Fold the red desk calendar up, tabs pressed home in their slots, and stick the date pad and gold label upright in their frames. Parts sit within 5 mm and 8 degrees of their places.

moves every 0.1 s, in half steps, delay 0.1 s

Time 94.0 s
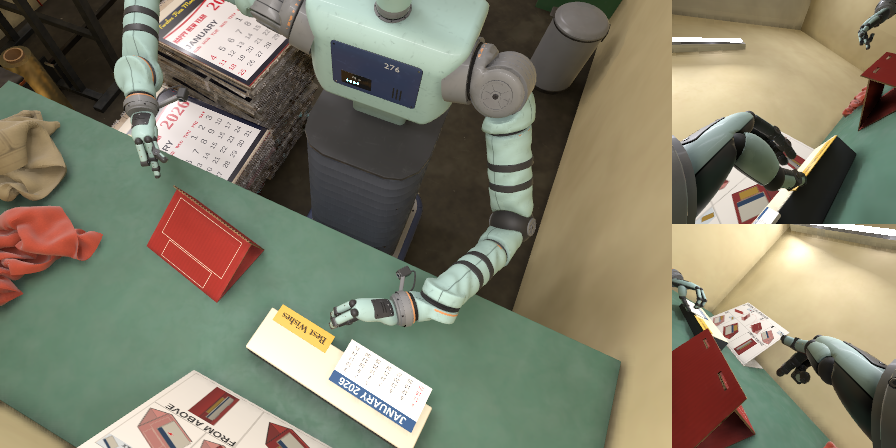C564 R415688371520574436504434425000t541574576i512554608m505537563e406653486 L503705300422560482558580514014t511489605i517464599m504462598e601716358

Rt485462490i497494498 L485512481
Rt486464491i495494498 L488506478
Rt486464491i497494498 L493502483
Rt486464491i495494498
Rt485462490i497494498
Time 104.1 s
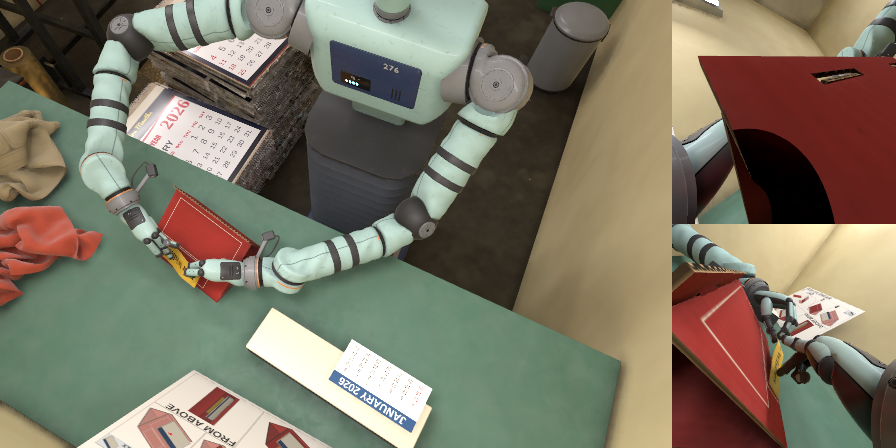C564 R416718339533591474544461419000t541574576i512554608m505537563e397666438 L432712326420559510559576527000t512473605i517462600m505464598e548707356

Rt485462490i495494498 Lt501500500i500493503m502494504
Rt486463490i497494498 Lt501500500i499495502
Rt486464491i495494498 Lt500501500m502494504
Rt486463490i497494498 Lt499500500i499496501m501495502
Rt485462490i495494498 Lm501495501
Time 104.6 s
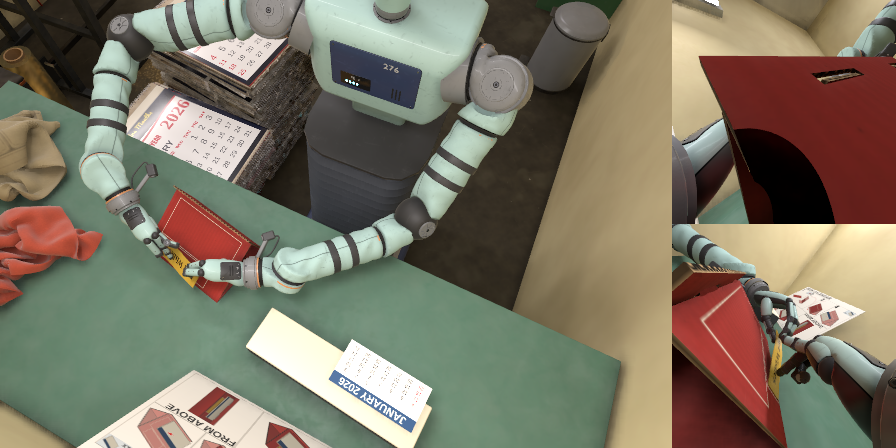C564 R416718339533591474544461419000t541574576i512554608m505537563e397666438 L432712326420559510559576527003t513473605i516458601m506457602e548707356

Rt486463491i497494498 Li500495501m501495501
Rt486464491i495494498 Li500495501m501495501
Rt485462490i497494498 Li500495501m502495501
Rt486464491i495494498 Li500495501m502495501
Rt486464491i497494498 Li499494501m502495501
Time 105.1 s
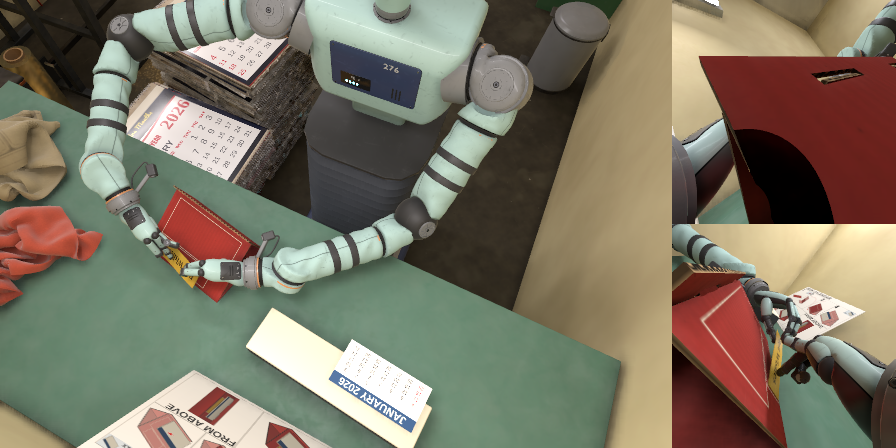C564 R416718339533591474544461419000t541574576i512554608m505537563e397666438 L432712326420559510559576527009t512473605i517453603m508449604e548707356

Rt486464491i495494498 Li499494501m502495501
Rt485462490i497494498 Li499494501m502495501
Rt485462490i495494498 Li499494501m502494501
R501496502501500502500t486463490i497494498 Li499494501m502494501
R498494506504500507500t486464491i495494498 Li499494501m502494501
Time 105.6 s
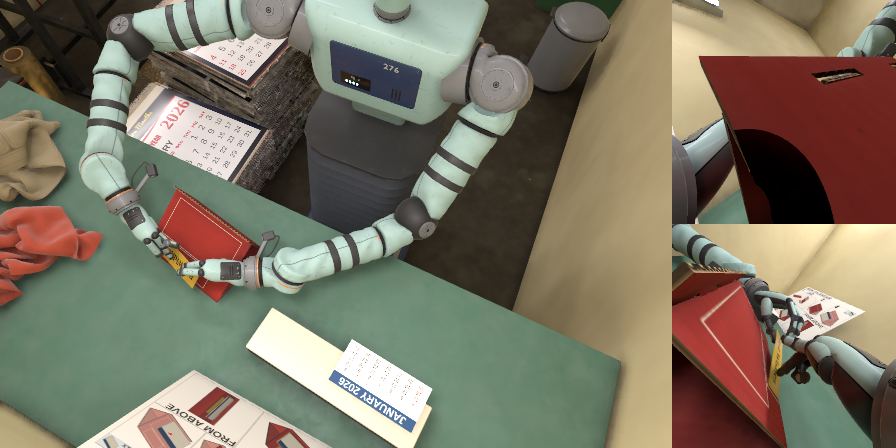C564 R416718339533591474544461419000t541574576i512554608m505537563e397666438 L432712326420559510559576527017t512473605i517445604m509442605e548707356

R497492511507500511500t486463490i497494498 Li499494500m502495500
R500494515511500514500t485462490i495494498 Li499495500m502496500
R500494513509500511500t486463491i497494498 Li498495500
R502498507505500506500t486464491i495494498 Li498495500
R503502505t485462490i497494498
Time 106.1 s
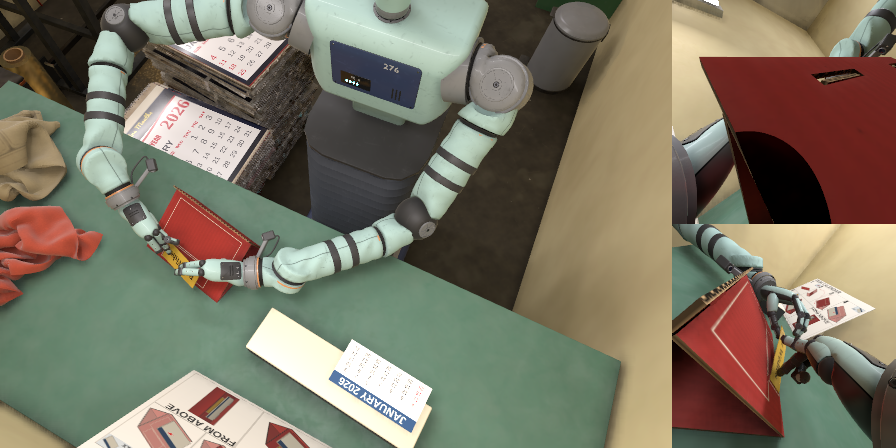C564 R415717342524595481547471417000t541574576i512554608m505537563e397661438 L432712326420559510559576527023t512473605i518439604m509435605e548707356

R505502504t486464491i495494498 L501496502
R505502504t486464491i497494498
R505504504t486464491i495494498
R503506503t485462490i498493498 L503494503
R503508503t485462490i498491498
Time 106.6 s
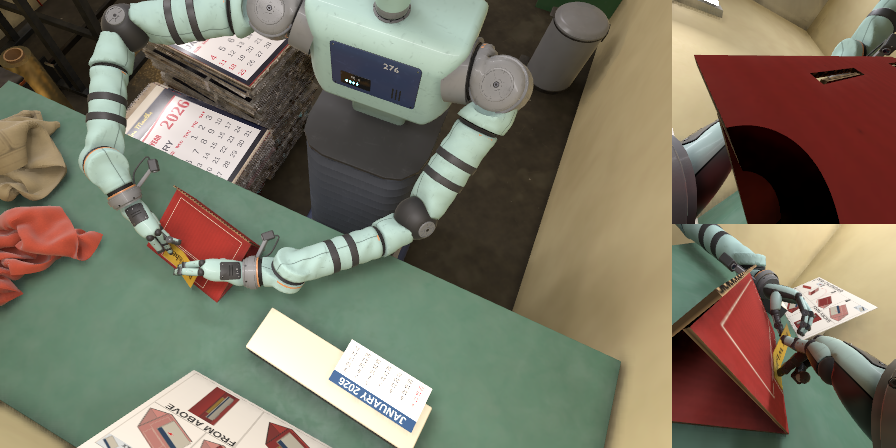C564 R415719343524595481547471416000t541574576i512555608m505537563e397661439 L432712326420559510559576527024t512473605i518437604m509434605e547707356

R503508503t486463490i498489497
R503508503t486464491i498487497
Rt486463490i498485496
Rt485462490i498483496
Rt486463491i499482495
Rt486464491i500481495 L507496498
Rt485462490i501480494 L512496493
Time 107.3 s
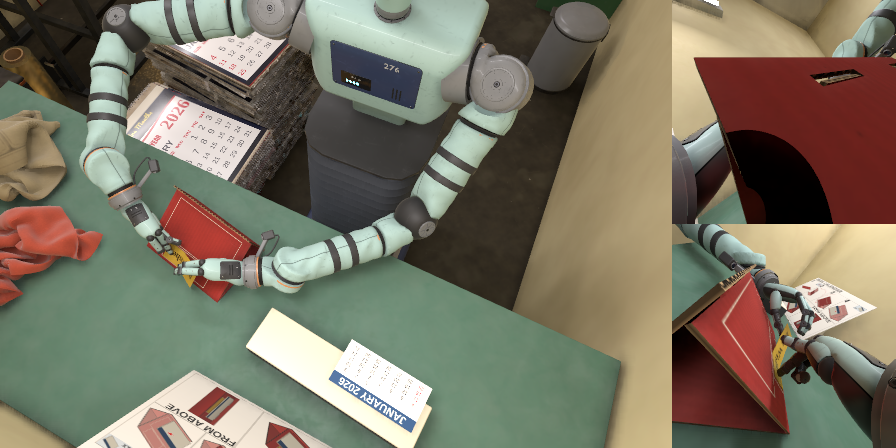C564 R415719343524595480547471417000t541574576i512554608m505537563e397662439 L432712326420559510559576527025t512473605i518437604m509434605e547707356

Rt486464491i502474491 L517496491
Rt486463491i500474490 L521496487
R504502501t486464491i498480492 L526496485
Rt482463490i491502500 L528494483
Rt481464490i492507503 L532490483
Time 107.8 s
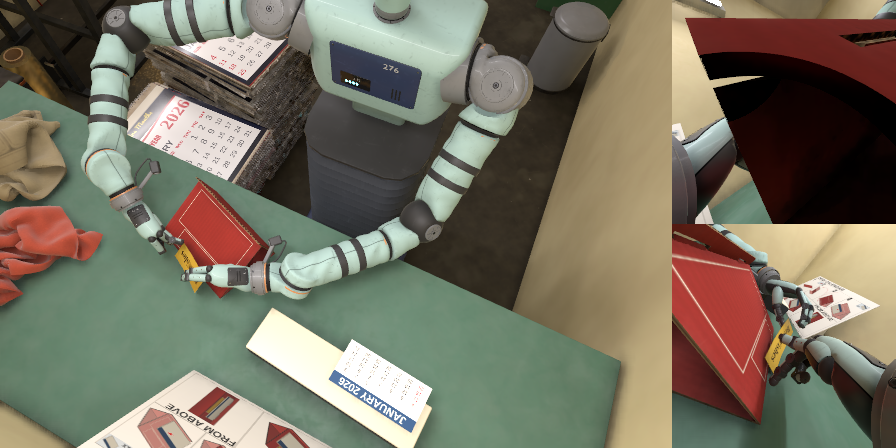C564 R415721343524595481547471416000t545573575i518532601m505537563e397662439 L437712323420559510559576527024t512473605i518437604m509434605e551708355

Rt483465491i492507502 L538482478
Rt485464490i496497499 L542472473e533490472
Rt484463490i497496498 L544462472
Rt485464491 L547452470
Rt485464491i497494498 L544450472
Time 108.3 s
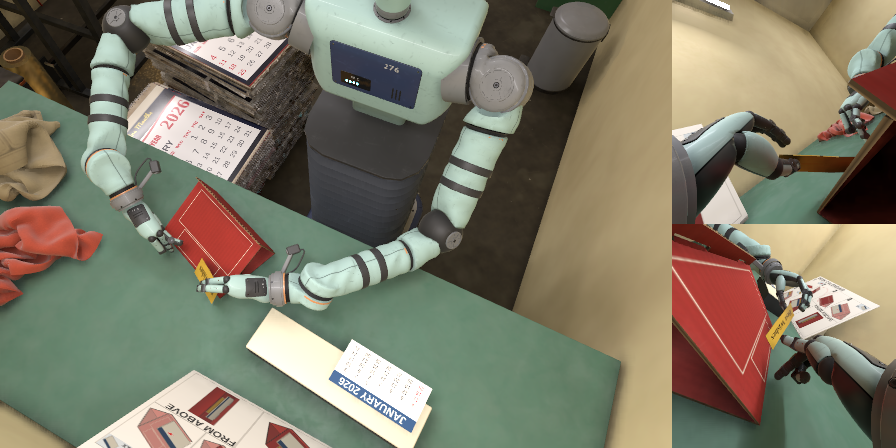C564 R415721343524595481547472416000t542574576i513547606m505537563e397662439 L447706315420559510559576527024t512473605i518437604m509434605e560707349

Rt485463490i497496499 L534460477
Rt486464491 L523472486
Rt486464490i497493498 L511484497
Rt484463490i497493498 L504492501
Rt484463490
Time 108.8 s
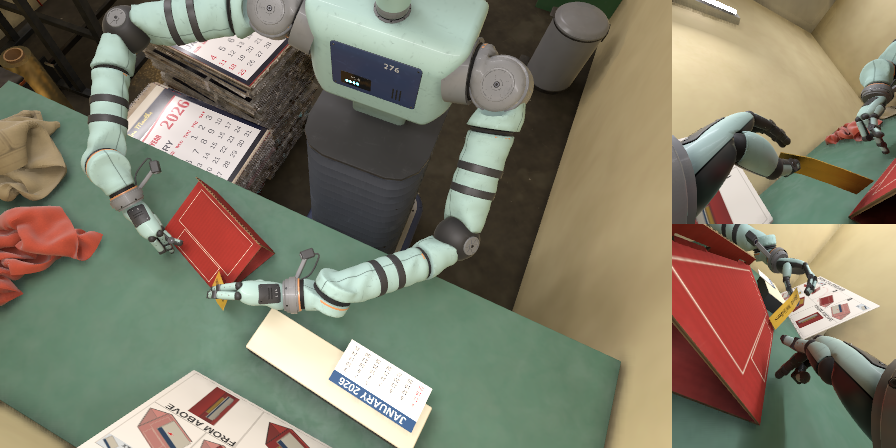C564 R415721343524595481547472416000t542574576i513550607m505537563e397662439 L453699311420559510559576527024t512473605i518437604m509434605e567703343

Rt484463490
Rt486464491
R502490501t486464490 L504496501499502498500
R502472501498498501500t484463490i497493498 L501496502494504494500
R499456502494492500500t486464491 L501496504487506488500
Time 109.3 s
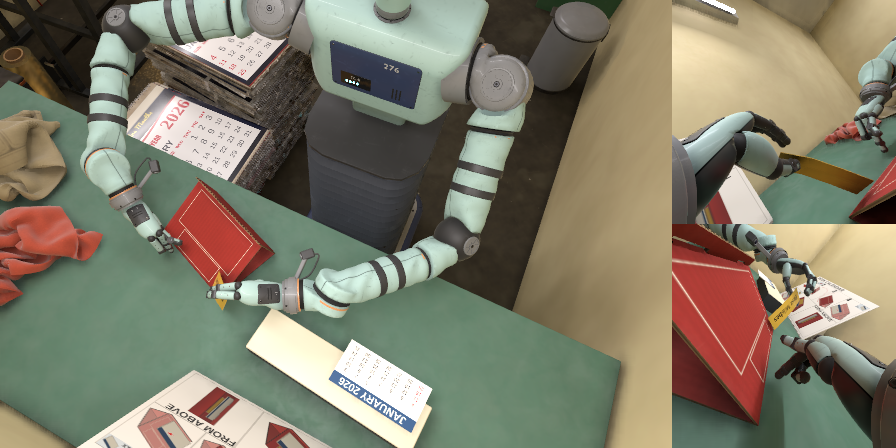C564 R415720343524595481547471417000t542574576i513549607m505537563e397662439 L453699311421560510560576525024t512473605i518437604m509434605e566703343

R492452506485486500500t486464491 L501494504484508483500
R485458508481482501500t484463490i497493498 L499494504481510480500
R481466509479480500500t485464491 L498494506480510477500
R483476507481484501500t486464490 L498494506478510477500
R493488504489492501500t484463490 L498494506478510477500
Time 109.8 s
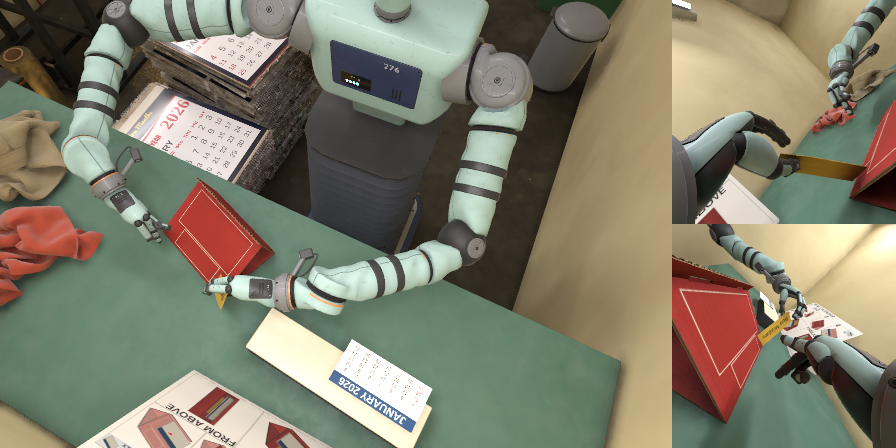C564 R411709344527592470558460430000t542574576i513550607m505537563e396661441 L452699311433574505574566508024t512473605i518437604m509434605e566695337

Rt484463490 L498496506480510477500
Rt484463490i497493498 L501496504481510480500
Rt486464491 L501494504484508483500
Rt486464490 L501496504489504488500
Rt484463490i497493498 L501496502494504494500
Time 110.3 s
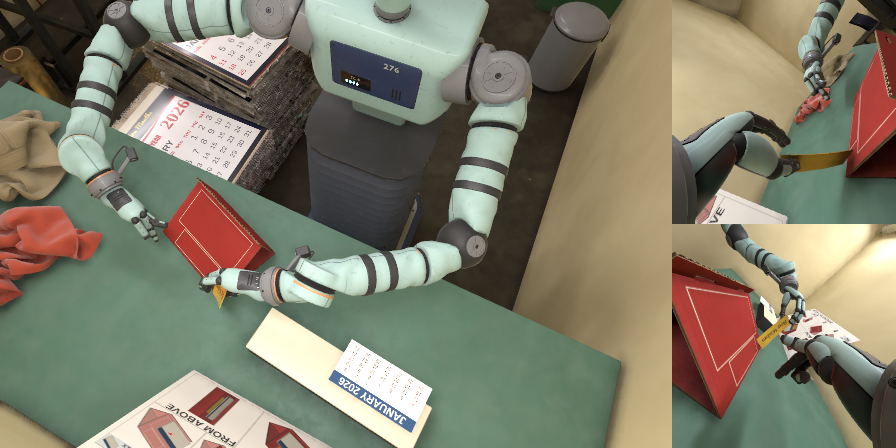C564 R411708344527591468560458432000t542574576i513549607m505537563e396662442 L452699312448586496585551491024t512473605i518437604m509434605e563685333

R502496501t485464491 L503496503497502497500
Rt486464491
Rt484463490
Rt485464491 L502496501500500500500
Rt486464490
Rt484463490i497493498
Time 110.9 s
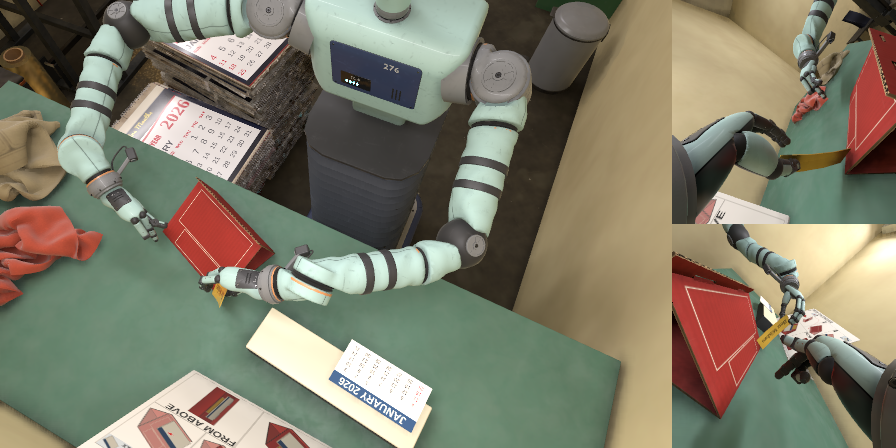C564 R410708344527591468560458432000t542574576i513549607m505537563e396662442 L452699312450587494587549489024t512473605i518437604m509434605e562684332

Rt484463490
Rt484463490i497493498
Rt486464491i497493498
Rt486464491
Rt484463490i497493498
Rt485464491
Rt486464491
Rt484463490
Rt485464491
Rt485464491i497493498
Rt486464491
R498496506t484463490 L498492501509504505500
R494496513t484463490i497493498 L492484500520508510500
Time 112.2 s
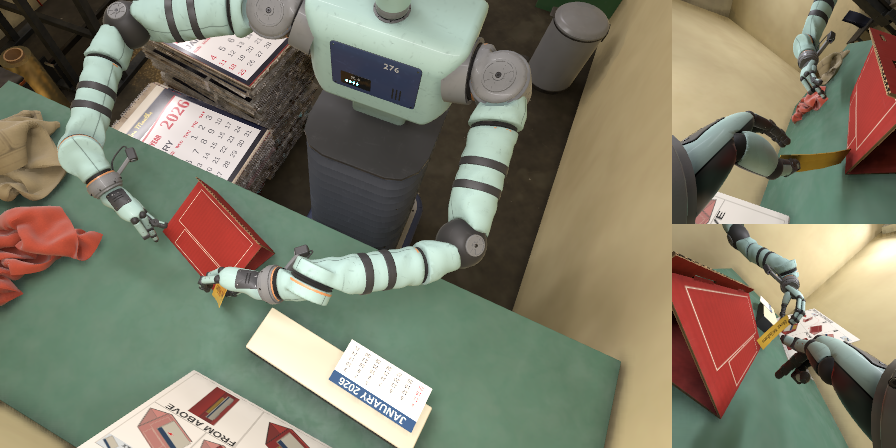C564 R410708344527591468560458432000t542574576i513550607m505537563e396662442 L452699312450586495586549489024t512473605i518437604m509434605e562684332

R491498516t486464491 L488482498525510514500
R489496515t486464491 L484484499527510514500
R489496515t484463490 L475486507525508514500
R491496516t485464491 L468488515525508514500
R495496511t485464490i497493498 L461494526522508511500
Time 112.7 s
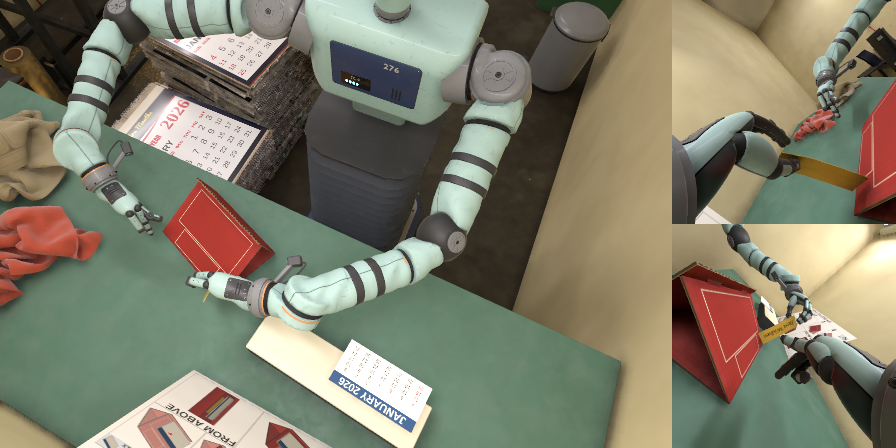C564 R407709348527591468560458432000t542574576i513549607m505537563e396661445 L445695313441578520579561495024t512473605i518437604m509434605e554685336

Rt484463490 L455498532518506510500
Rt485464491 L457500533514504508500
Rt485464491i497493498 L461502532513504506500
Rt486464491 L465502531509502505500
Rt484463490 L470502531
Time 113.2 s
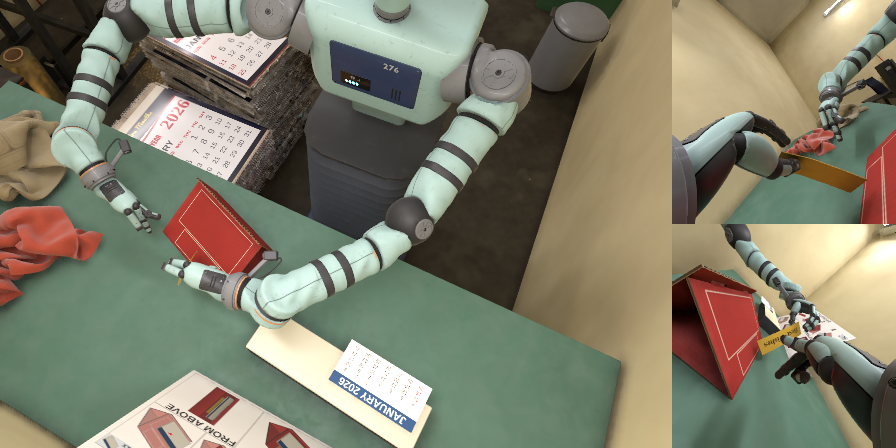C564 R406708349527591468560458432000t542574576i513550607m505537563e396661445 L432696322436568536573568501024t512473605i518437604m509434605e537684344

Rt484463490 L472504531502500501500
Rt486464490 L472502531504500501500
Rt486464491 L472502529503500503500e466476517
Rt484463490i497493498 L475502526501502502500e468470515
Rt485464491 L487500515e475478513
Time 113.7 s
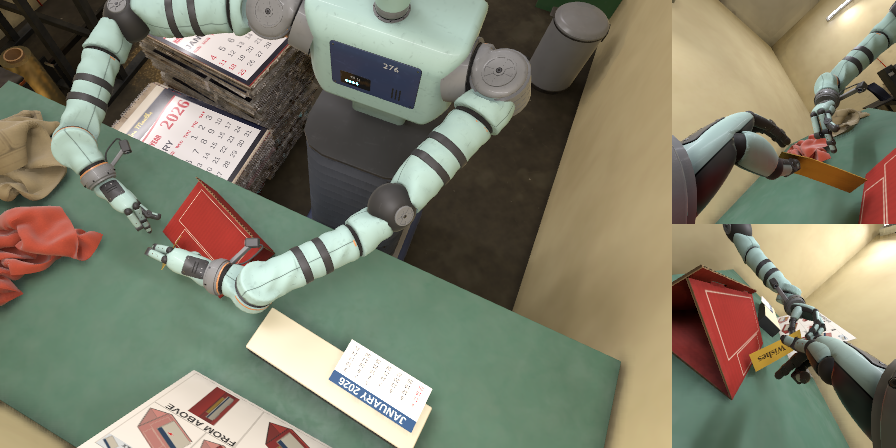C564 R406708349527591468560458432000t542574576i513549607m505537563e396660445 L424697329436566538572569502024t512473605i518437604m509434605e531681348

Rt486464490i497493498 L498496508e488490507
Rt486464491i497494498 Le495494503
Rt484463490
Rt485464491
Rt486464491i497494498
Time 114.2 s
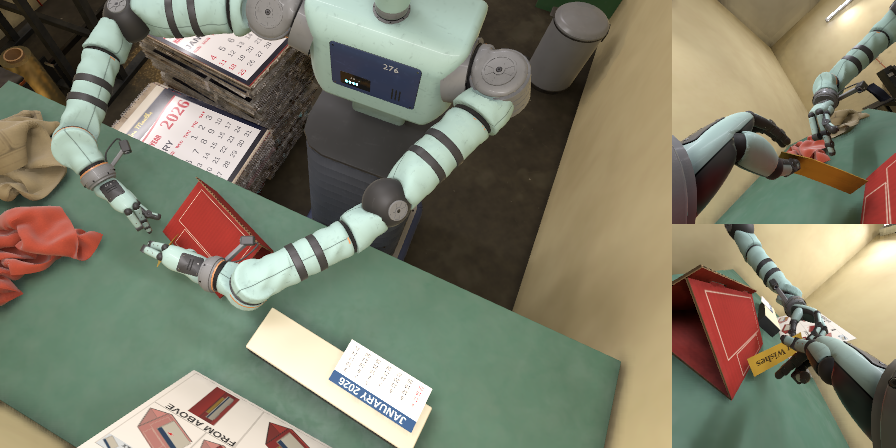C564 R406708349527591468560458432000t542574576i513549607m505537563e396661445 L422698330436566539572569502024t512473605i518437604m509434605e528678350

Rt484463490 L507496504
Rt484463490i497492498
Rt486464490i497494498 L507496504
Rt486464491i497492498
Rt486464490i497494498
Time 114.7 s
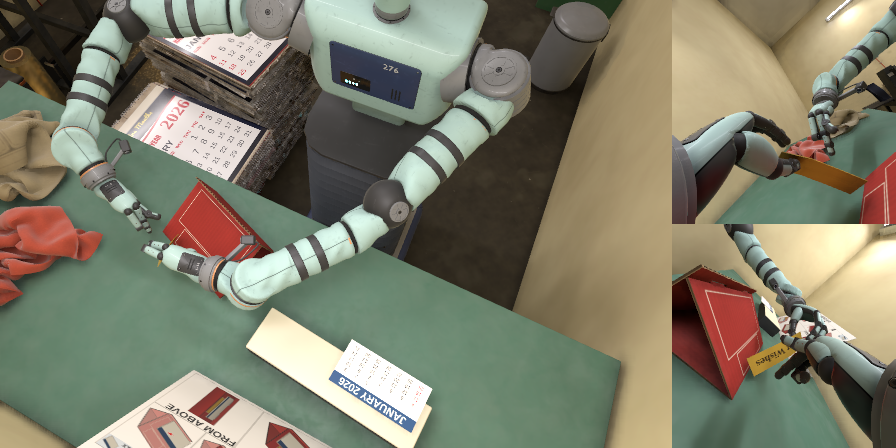C564 R406708349527591468560458432000t542574576i513548607m505537563e396661445 L422698331436566538572569502024t512473605i518437604m509434605e529679349

Rt485464491i497493498
Rt486464490i497494498
Rt486464491i497493498
Rt484463490i497494498
Rt485464491i497494498
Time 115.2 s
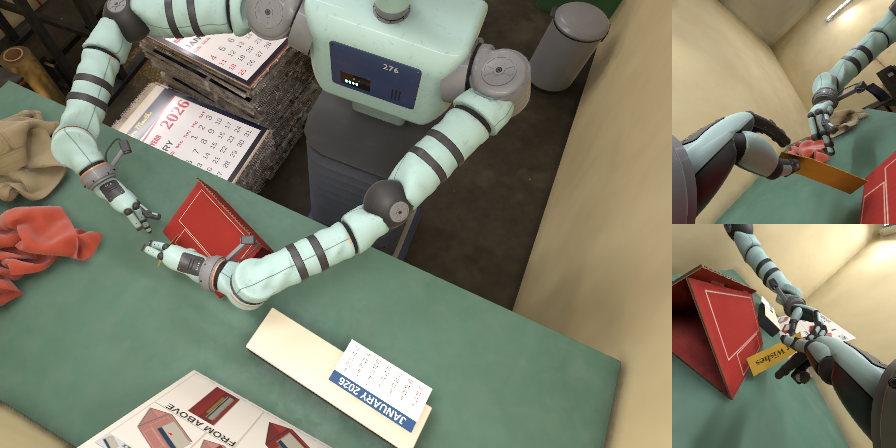C564 R406708349527591468560458432000t542574576i513549607m505537563e396661445 L422698331436566538572569502024t512473605i518437604m509434605e529679349

Rt486464490
Rt484463490i497493498
Rt484463490
Rt486464490
Rt485464491i497493498
Rt486465492i497495498
Rt485463502i496505500m500500506
Rt484455518i496520501m499506523
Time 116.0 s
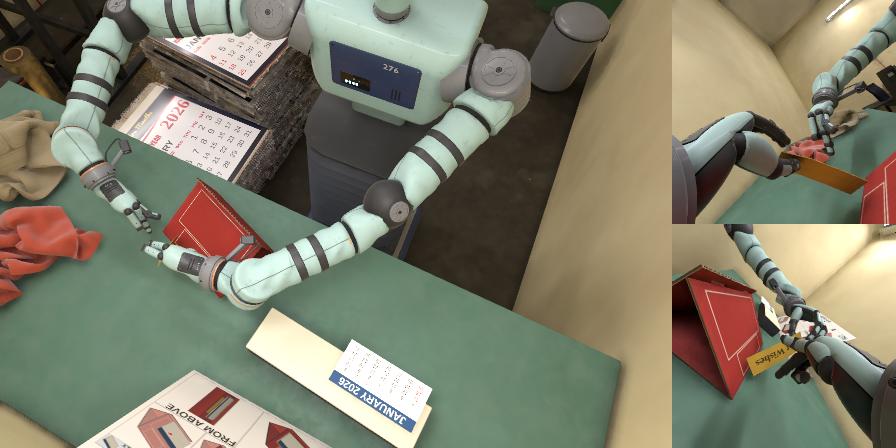C564 R406708349527591468560458432000t542574576i513549607m505537563e396661445 L422698331436566538572569502024t512473605i518437604m509434605e529679349

Rt485442525i497533498m498528538
Rt479424529i498529496m498548534
Rt477410529i500519496m499546518
Rt481410529m500525504
Rt484410528i501503499m501513499
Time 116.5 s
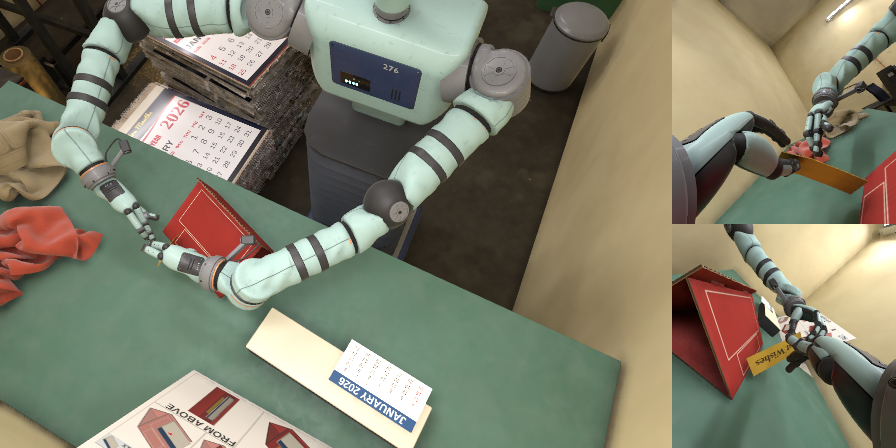C564 R406708349527591468560458432000t537578573i509588604m502577606e396661445 L422698331436566538572569502024t512473605i518437604m509434605e529679349

Rt485408528
Rt487409528i502501500m501505500
Rt488409529i499500500
Rt497415530i503502499m501503500
Rt518437527i504510495m500507499
Rt520466520i505521487m500520495
Rt528479507i505524483m500529489
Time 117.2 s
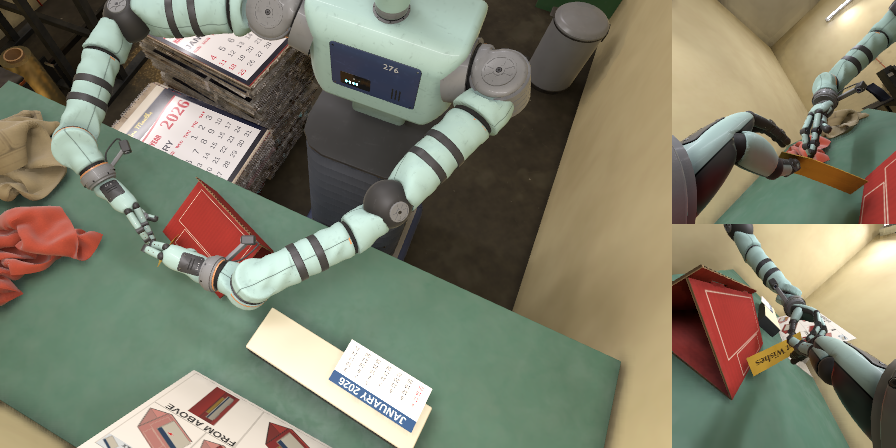C564 R406708349527591468560458432002t536578573i509595601m500591605e396661445 L422698331436566538572569502024t512473605i518437604m509434605e529679349

Rt518500491i504519484m502530483
Rt501518480i504509492m503519486
Rt497516484i504502498m503509491
Rt496506493i502496504m501501499
Rt495496504i496477517m500475516
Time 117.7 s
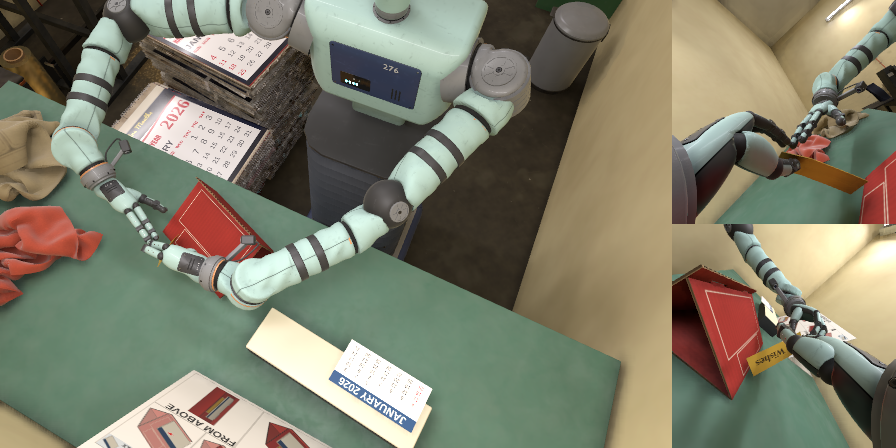C564 R406708349527591468560458432033t558577566i516619584m503627588e396661445 L422698331436566538572569502024t512473605i518437604m509434605e529679349

Rt489485509i494450523m500436514
Rt479473508i496438516m502417483
Rt471466499i500449505m503439459
Rt476472495i501473498
Rt485484495
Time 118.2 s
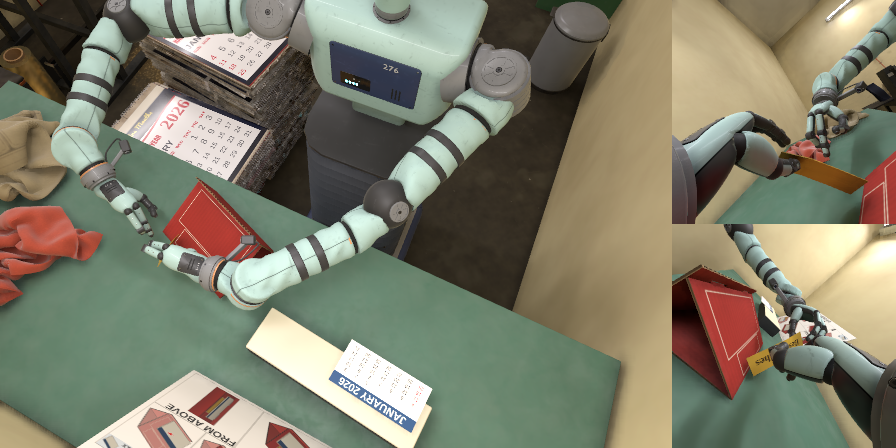C564 R406708349527591468560458432000t535554574i512555608m504542580e396661445 L422698331436566538572569502024t512473605i518437604m509434605e529679349

Rt493493497i500497499m500499495
Rt497498498i500498499
Rt498499498 L507496504502498501500
Ri499500500 L508496507
L509494511
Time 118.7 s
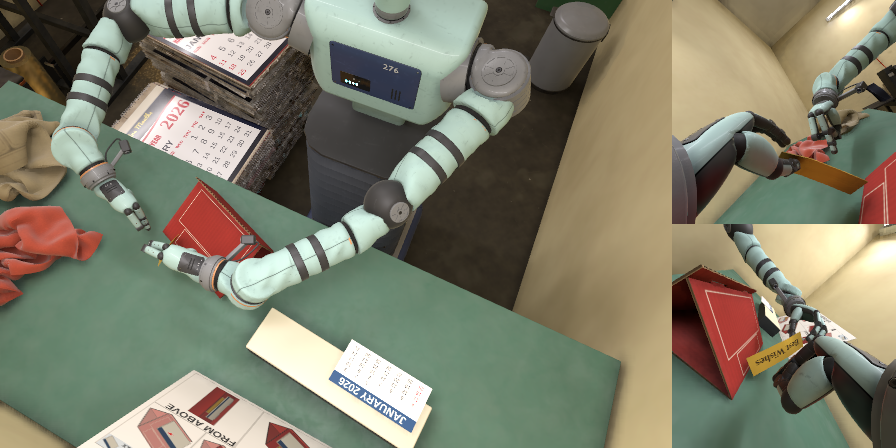C564 R406708349527591468560458432000t520537568i514540605m505537563e396661445 L422698331435566538572569503024t512473605i518437604m509434605e530680349

Rt499500500i499501500 L512494516
L512496514
Rt499500500i500499500 L511498512
Ri500499500 L510502509e505502497
L508504507
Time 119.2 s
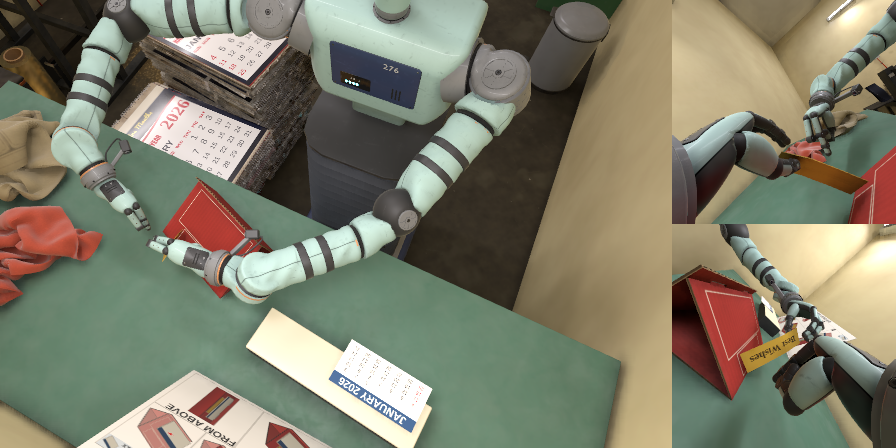C564 R406708349527591468560458432000t518537567i514541605m505537563e396661445 L424698333435566538572569503024t512473605i518437604m509434605e534685348

L512506502498502499500
L518508497496502499500
L521510492497504497500
L522510490495504494500
L521512492495504494500
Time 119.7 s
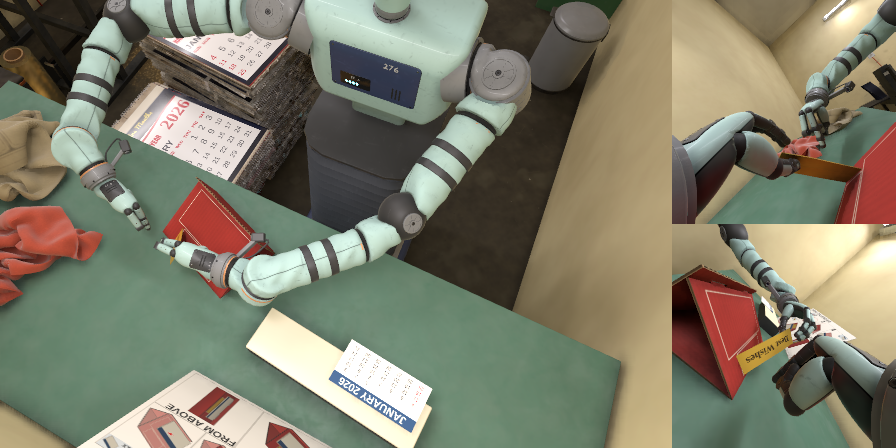C564 R406708349527591468560458432000t518537567i514540605m505537563e396661445 L427701333437567538573568500024t512473605i518437604m509434605e537686346

L520514496495506496500
L520514496495504496500
L520516498497502497500
R511502499502506499500 L520516498
R520508496506514495500 L517516499
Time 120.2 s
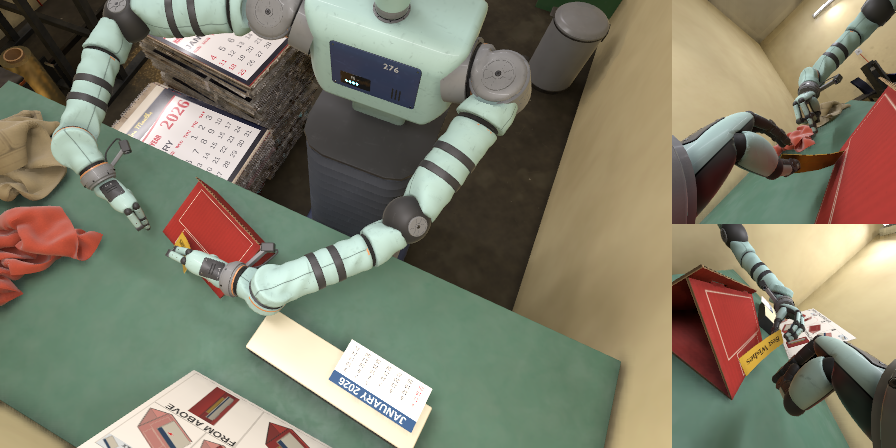C564 R406708349527591468560458432000t518537567i514540605m505537563e396661445 L432706331441571537576565495024t512473605i518437604m509434605e539687345

R525510493506518494500 L514514502
R525510493504520493500 L513512504
R525510493504520493500 L511510503
R525510493506518494500 L509508505
R518506495504512495500 L507502504
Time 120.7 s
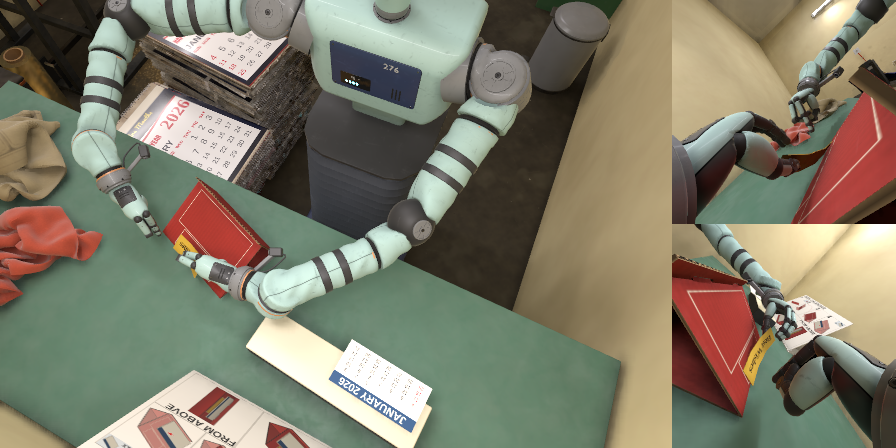C564 R412712347527591468545459421000t518537567i514540605m505537563e396661447 L435711330441572537576565495024t512473605i518437604m509434605e541690345

hold
hold
hold
hold
hold
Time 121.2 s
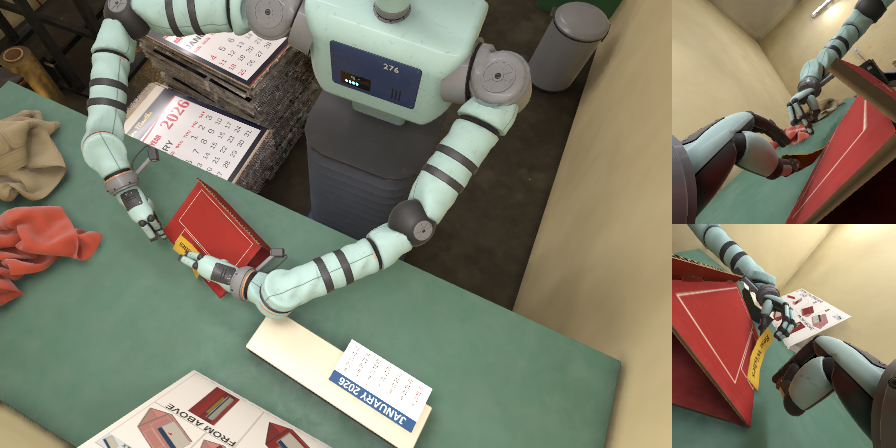C564 R414713346528591468540459418000t518537567i514540605m505537563e396661447 L435712331441572537576565495024t512473605i518437604m509434605e542691345

hold
hold
hold
R508492502509504492500 L507494504500504500500
R511490503520506483500 L510490507499508502500
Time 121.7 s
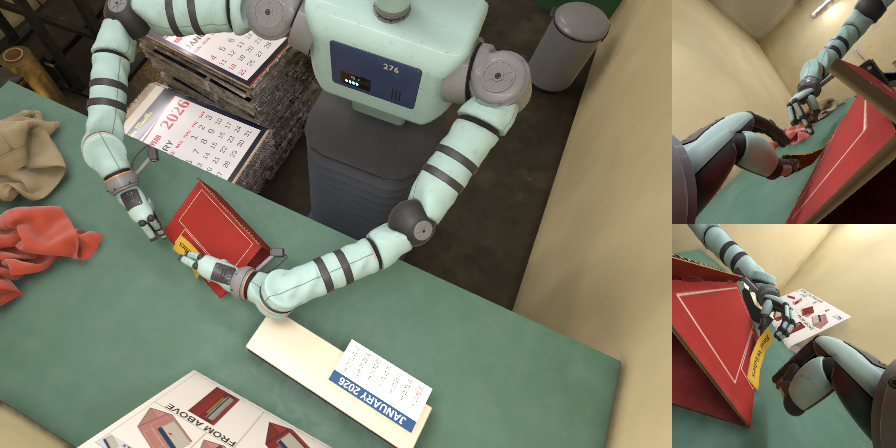C564 R414713346529591469540460418000t518537567i514540605m505537563e396661447 L435712331441572538576565495024t512473605i518437604m509434605e542691345

R512490502523506480500 L512488510501508502500
R514490502522506477500 L512490510501508502500
R513488504522506477500 L512490510501508502500
R513490506521506479500 L512488510502506501500
R513490504520506481500 L508492507502504501500
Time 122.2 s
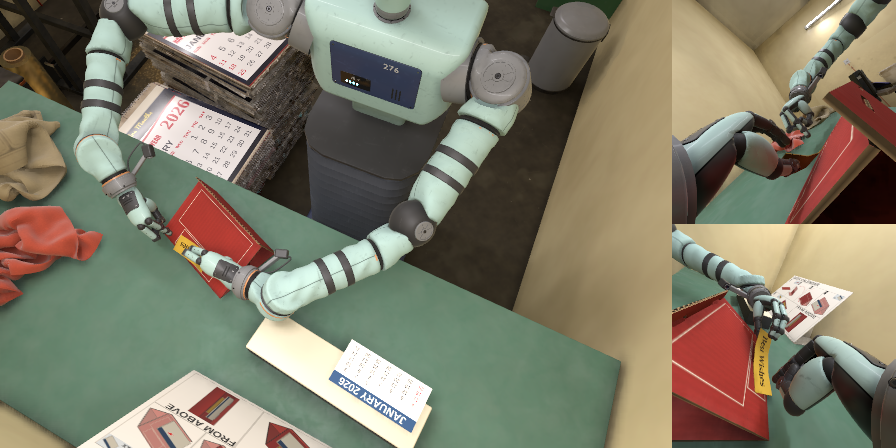C564 R417711347546588486527471408000t518537567i514540605m505537563e396658443 L437710333443570543574566490024t512473605i518437604m509434605e542691345

R511490503518504482500
R508494502510502488500 L504496501
R504496501
hold
hold
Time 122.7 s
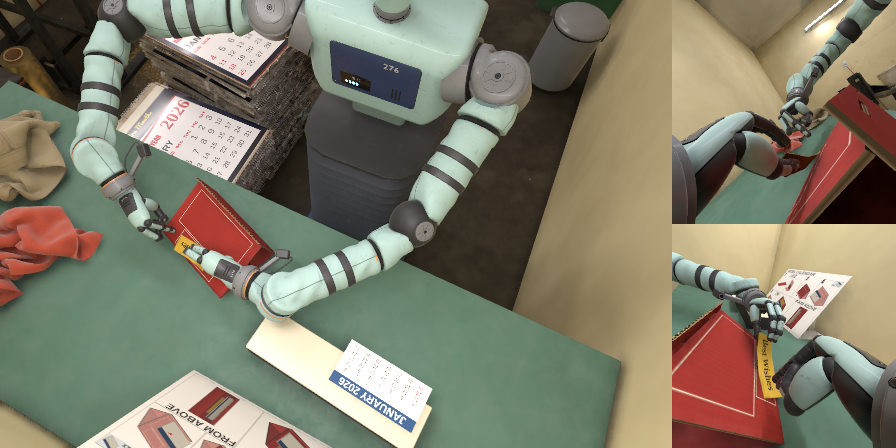C564 R419710348555583494522478405000t518537567i514540605m505537563e396657441 L438710333443570544574567489024t512473605i518437604m509434605e542691345

Ri503509502m500497504
Rm500501508
Ri503509502m500501508
Ri502509502m499502508
Ri501509502m499500507
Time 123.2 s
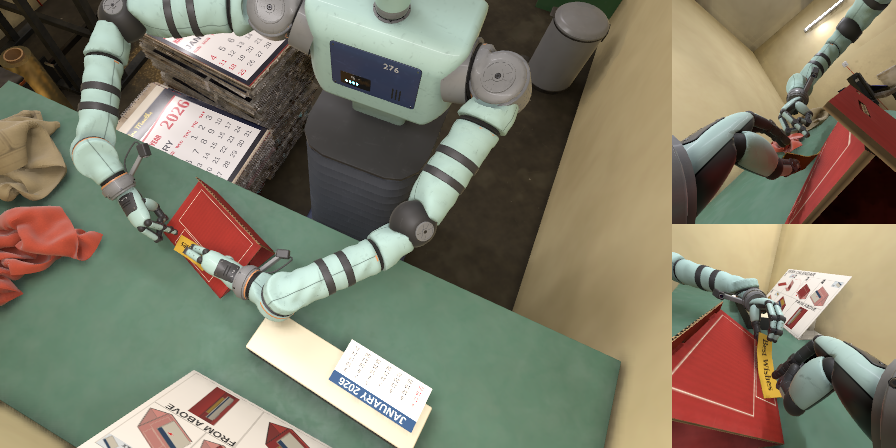C564 R419710348555583494522478405000t518537567i517546606m505537571e396657441 L438710333443570544574567489024t512473605i518437604m509434605e542691345

Ri501508501m500500506
Ri501504501m500499506
Rm500500506
Ri500502500m500500506
Ri500500499m500501506
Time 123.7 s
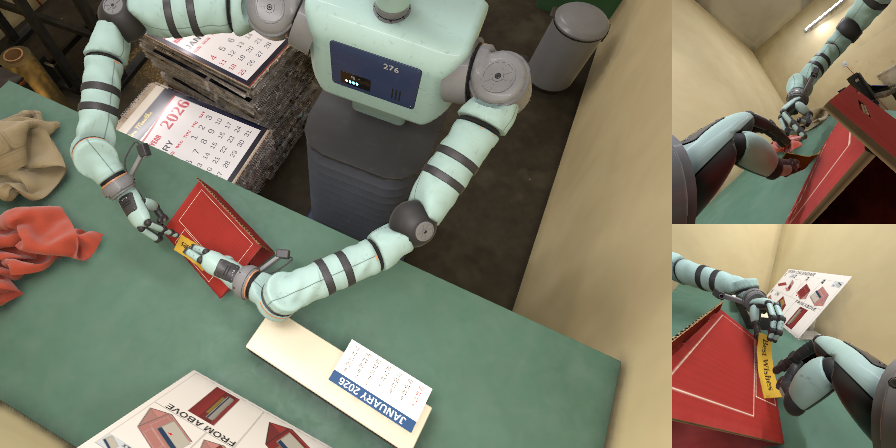C564 R419710348555583494522478405000t518537567i519553608m504536581e396657441 L438710333443570544574567489024t512473605i518437604m509434605e542691345

Ri500498499m500501506
Ri499494498m500501506
Rm500501506
Rm500502506 L507492504
Rm500502506 L510488507
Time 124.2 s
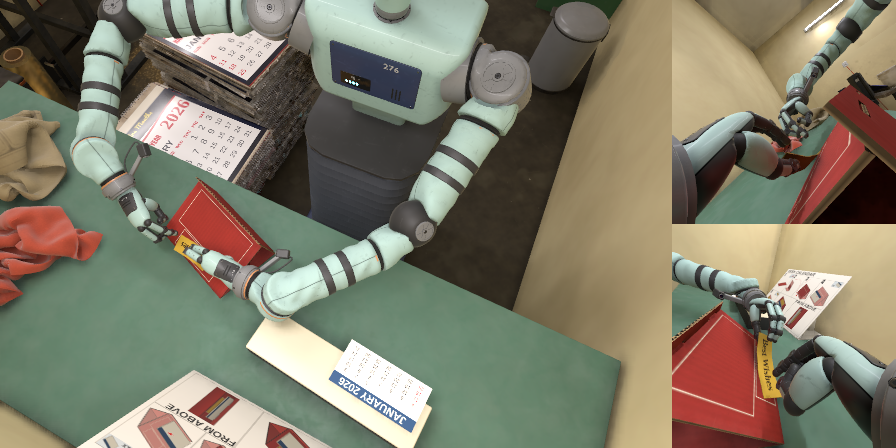C564 R419710348555583494522478405000t518537567i518548606m504538591e396657441 L438709333443570544574567489024t512473605i518437604m509434605e542691345

Rm500503506 L512488510
Rm499503505 L512488510
Rm499504505 L512488510
Rm499504505 L510488507
Rm500504505 Le504494495
